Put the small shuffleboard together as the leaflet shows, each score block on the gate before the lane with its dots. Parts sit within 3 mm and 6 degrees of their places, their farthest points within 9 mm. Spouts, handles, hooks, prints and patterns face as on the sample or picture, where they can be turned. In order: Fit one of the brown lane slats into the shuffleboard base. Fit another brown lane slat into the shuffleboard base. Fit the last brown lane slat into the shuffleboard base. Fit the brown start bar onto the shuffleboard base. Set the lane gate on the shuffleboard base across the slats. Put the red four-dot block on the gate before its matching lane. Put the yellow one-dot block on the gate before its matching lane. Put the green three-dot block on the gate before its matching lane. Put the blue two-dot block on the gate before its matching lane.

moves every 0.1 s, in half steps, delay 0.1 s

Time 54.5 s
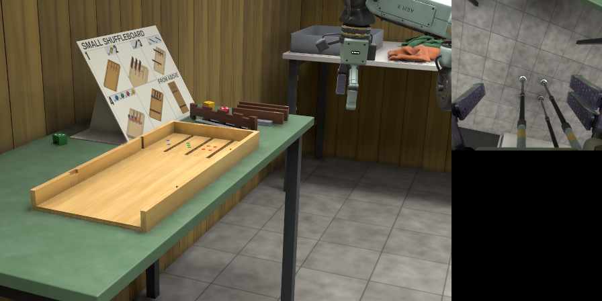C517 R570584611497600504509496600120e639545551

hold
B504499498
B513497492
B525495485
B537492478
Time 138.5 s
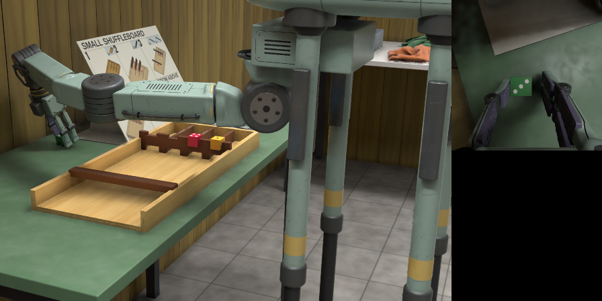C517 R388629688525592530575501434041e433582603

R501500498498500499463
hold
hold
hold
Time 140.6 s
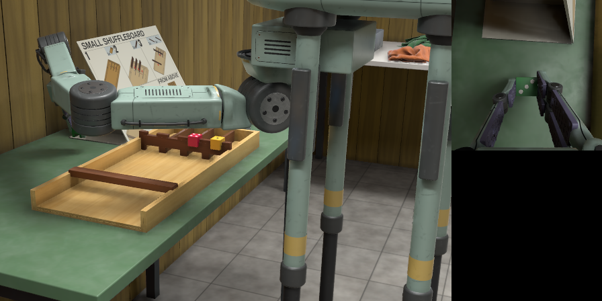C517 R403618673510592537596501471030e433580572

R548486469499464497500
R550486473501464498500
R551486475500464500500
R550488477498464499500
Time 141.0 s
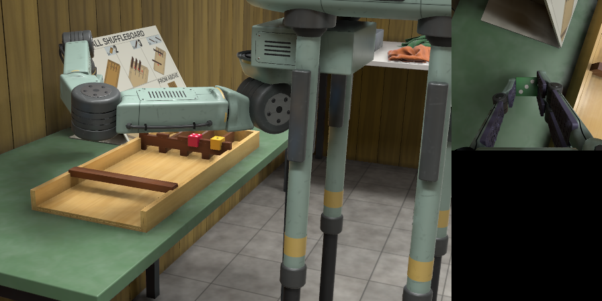C517 R415614666499592539600501501030e438577556

R552488478499462497500
R554488482501462498500
R553488486500464500500
R555488487498464499500e506476490
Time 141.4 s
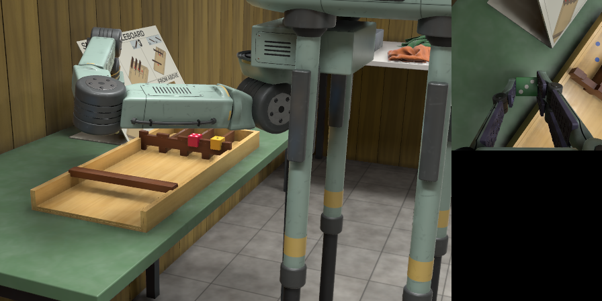C517 R427612662488592537596501529030e441571550

R553490491499464497500
R554490494501464498500
R557490496500464500500
R559490499500462500500
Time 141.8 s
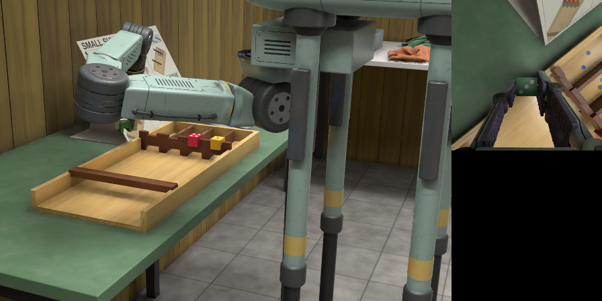C517 R437610660480592534586500551030e442567550

R559492504499462497500
R559494504499462497500
R561494508500464500500
R562494510500462500500
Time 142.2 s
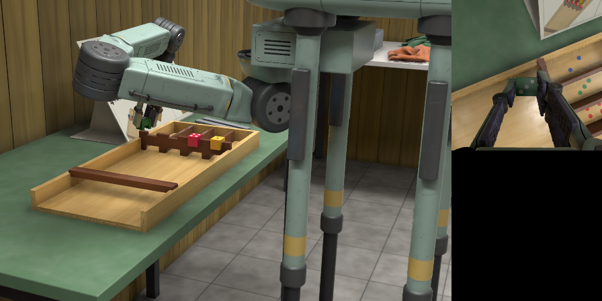C517 R450608660472592527569500573030e441558556

R560496514501462498500
R559502516501464498500
R553512514498470499500e487488577
R544520513498476499500e480518573
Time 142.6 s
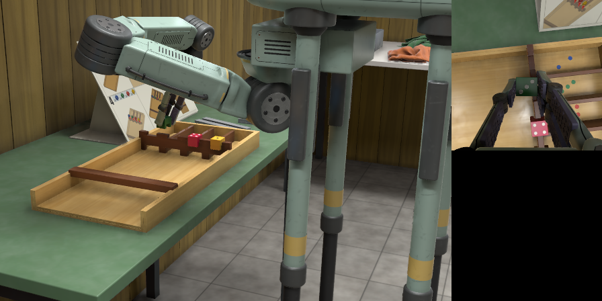C517 R464608664465592518545500589030e439548575

R524526508e485524543
R508524503501496498500e493516515
R500514500e497510501
hold
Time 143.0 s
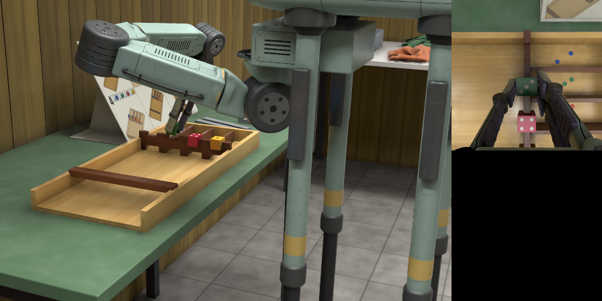C517 R467613664465592516540499592030e437551581

hold
hold
R500504500499500502500
R502510501
R502512501
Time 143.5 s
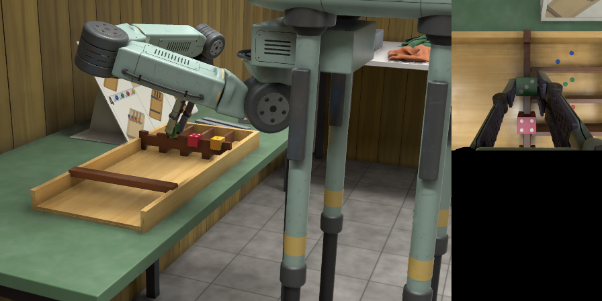C517 R467614665464592515540500592030e437551581

R500510500
R500510500
R500512500
R500516500
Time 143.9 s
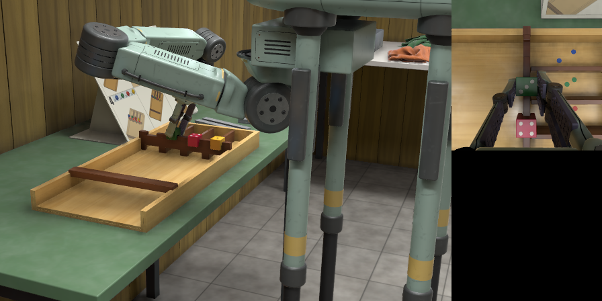C517 R467616665464592515540500592030e437552582

R500516500
R500510500
hold
hold
R500502500500498500510
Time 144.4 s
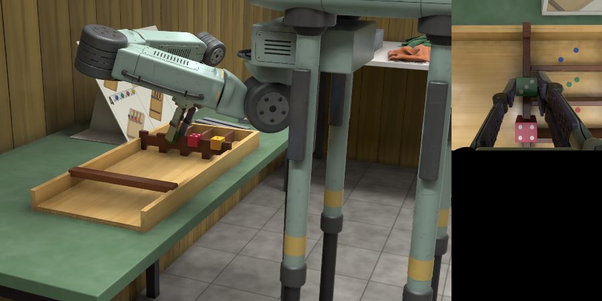C517 R467618665464592515540500592030e436553582

R500502500500498500509
R500502500
hold
R500492500500500500507
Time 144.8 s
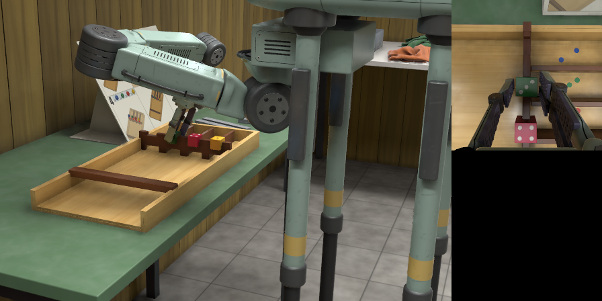C517 R467619665464592515539500592040e436553583

R500474500
R500454500
R500436500
R500434500
